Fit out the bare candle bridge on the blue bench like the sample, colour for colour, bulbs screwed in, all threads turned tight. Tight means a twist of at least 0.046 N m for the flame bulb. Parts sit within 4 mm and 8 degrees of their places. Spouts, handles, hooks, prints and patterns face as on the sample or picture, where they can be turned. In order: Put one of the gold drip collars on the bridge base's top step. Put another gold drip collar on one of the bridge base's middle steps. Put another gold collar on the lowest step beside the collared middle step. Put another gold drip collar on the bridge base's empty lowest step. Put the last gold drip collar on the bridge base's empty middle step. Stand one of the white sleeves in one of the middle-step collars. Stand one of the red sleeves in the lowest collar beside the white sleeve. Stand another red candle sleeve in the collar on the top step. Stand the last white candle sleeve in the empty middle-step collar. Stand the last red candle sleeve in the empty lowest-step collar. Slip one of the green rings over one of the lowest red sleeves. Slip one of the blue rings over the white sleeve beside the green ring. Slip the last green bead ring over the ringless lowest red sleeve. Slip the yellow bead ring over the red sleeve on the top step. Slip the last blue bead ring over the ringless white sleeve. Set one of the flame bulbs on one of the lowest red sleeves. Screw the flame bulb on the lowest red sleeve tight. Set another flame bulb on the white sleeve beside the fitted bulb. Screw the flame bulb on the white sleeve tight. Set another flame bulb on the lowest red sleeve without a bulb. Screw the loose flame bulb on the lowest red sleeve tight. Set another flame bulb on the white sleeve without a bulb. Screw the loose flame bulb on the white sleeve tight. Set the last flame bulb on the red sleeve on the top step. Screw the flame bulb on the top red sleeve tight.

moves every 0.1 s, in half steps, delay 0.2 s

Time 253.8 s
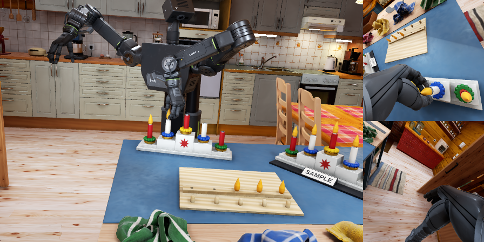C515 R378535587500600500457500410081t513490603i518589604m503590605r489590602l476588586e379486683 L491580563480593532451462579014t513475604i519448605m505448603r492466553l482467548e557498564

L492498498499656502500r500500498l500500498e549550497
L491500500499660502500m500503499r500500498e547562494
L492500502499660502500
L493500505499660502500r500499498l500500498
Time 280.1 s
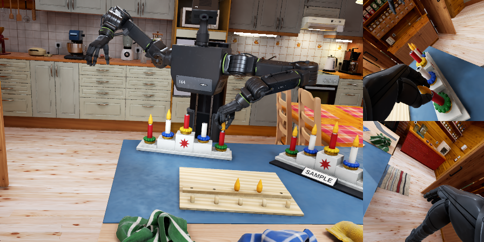C515 R415535590500600500457500410081t513490603i518589604m503590605r489590602l476588586e416486687 L547587556495600506599505489010t513472604i520449606m505449605r492465547l482465543e633531587

L494500502502640502500e380462408
L494500502502624502500e375428424
L496500502500604500500e375404442
L498498502500572500500t500485496m500504499r500499500e403414466
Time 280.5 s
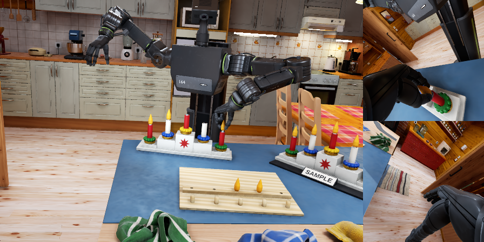C515 R415535590500600500457500410081t513490603i518589604m503590605r489590602l476588586e416485687 L547587556500600508564506424010t513472604i520449606m505449605r492465547l482465543e618526572

hold
L502498502498518498500
hold
hold
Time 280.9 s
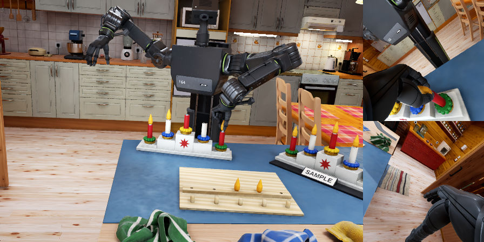C515 R415535590500600500457500410081t513490603i518589604m503590605r489590602l476588586e416486687 L546587556503600508522507403010t515473605i520450606m505450605r492464547l482465543e602513565

L500500502
Lt499488496
L500498502498496504500t499495498i499503499m500502499
L500494504495488510500t500501500i500499500m500499500e531516509
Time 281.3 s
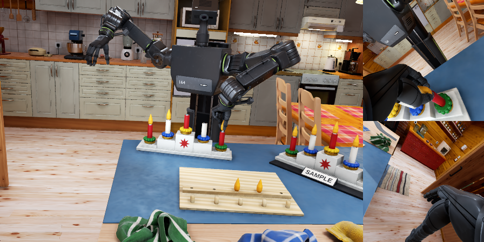C515 R415535590500600500457500410081t513490603i518589604m503590605r489590602l476588586e416486687 L546587556504600507521506402010t514472605i520450606m505450605r492464547l482465543e602513565

L500494504493478511500t500501500e548526516
L500494504493466507500t500501500i500498500m500498500e554532520
L500496504490446499500t500502500i500498500m500497500e560534527
L498498504488424495500t500504500i500495500m500495500e573544538
